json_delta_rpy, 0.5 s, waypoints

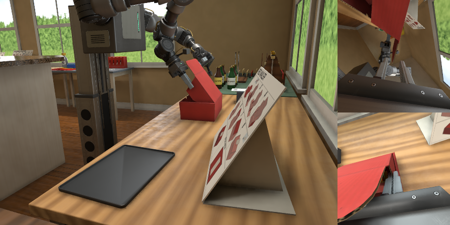R 448 -86 961, 60 -2 -80, -5 -100 -2, 2. L 443 174 1046, -3 -100 0, 80 -2 60, 31. Base. Camera 686 -1199 1146, -29 92 -26, 96 29 -3

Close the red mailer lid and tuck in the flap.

{"right": {"position": {"x": 0.6, "y": -0.2, "z": -0.5}, "rotation": {"roll": 0.3, "pitch": -0.1, "yaw": 0.0}, "grip": 0.00}, "left": {"position": {"x": 0.9, "y": -38.3, "z": 0.7}, "rotation": {"roll": 0.0, "pitch": -0.7, "yaw": -0.7}, "grip": 0.18}, "base": {"forward": 0.0, "left": -0.2, "turn_left": 0.0}}
